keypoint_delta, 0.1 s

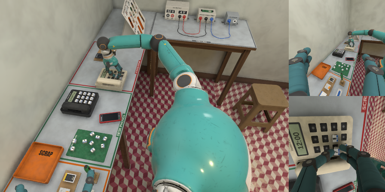R -179 812 843, 18 98 -3, 97 -18 -17, 11, tips 0 -15 146, 12 14 147, -12 14 147. L -199 458 110, -31 17 93, 95 14 29, 126, tips 0 75 145, 12 -74 147, -12 -74 147. Base. Camera 879, 0 77 64, 100 0 0

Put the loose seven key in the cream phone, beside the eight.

R501509503509497495487502500t500506498i500495499m500497499 B500500500
